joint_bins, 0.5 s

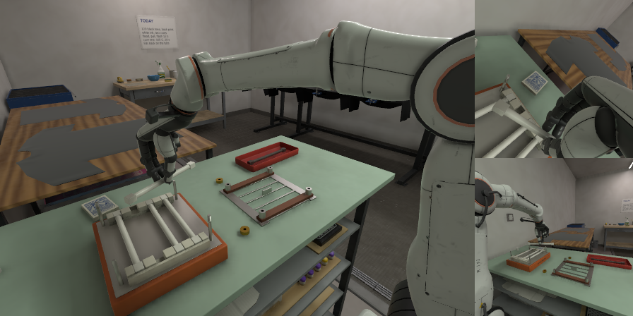R joints -14 3 95 -9 52 -22, 637 181 156, 1 0 -100, 94 34 1, 8, tips 21 50 177, 33 79 178, 9 79 178, -14 61 79, -31 59 72. Torso joints 351. Base. Camera 57 355 468, 73 -53 -42, -60 -80 -2

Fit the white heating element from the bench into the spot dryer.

133 131 124 179 152 21 0 128 128 128 128 128 128 128 128 128 128 128 128 128 128 128 128 128 128 128
